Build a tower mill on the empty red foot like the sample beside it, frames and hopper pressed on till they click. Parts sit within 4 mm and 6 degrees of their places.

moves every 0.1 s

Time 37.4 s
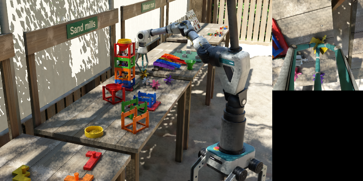C520 R514709944500600500589500545005t500486700i506504701m494504700e596616911

R502479499t500508497i491494495m509494495e499501500
R503462496t500514495i484490491m516490492
R504445493500501501500t500516494i481489490m520489490
R507437484500503500500t500514495
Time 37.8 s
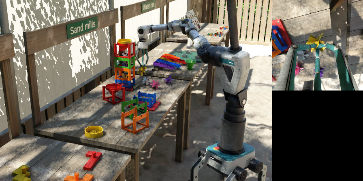C520 R514697942500600500590500544000t500491698i504502699m496502698e598613911

R509435473500505500500
R513442461500506500500
R516452450500508500500
R519465441500509500500
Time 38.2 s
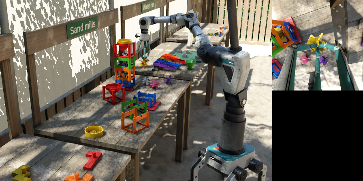C520 R518679929500600500593500538000t500491698i504502699m496502698e605601907

R520478434499511500500
R520488431499511500500e520483492
R520494430499512500500
R519497429499512500500e512494497
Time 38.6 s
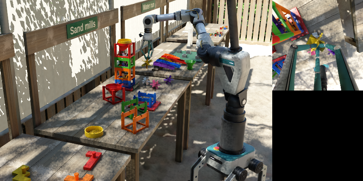C520 R524675907500600501597500525000t500491698i504502699m496502698e614593903

R517498428499512500500e507508505
R515498428499512500500e500517510
R513498428499512500500e492522512
R510498428499512500500e484514507
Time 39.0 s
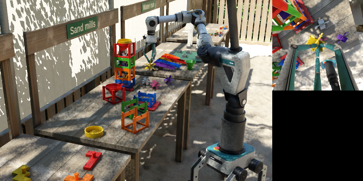C520 R528675883499600500599501512000t500491698i504502699m496502698e616595905

R507498428499512500500e477503500
R504498427499512500500e471494494
R501498427499512500500
R498498426499512500500
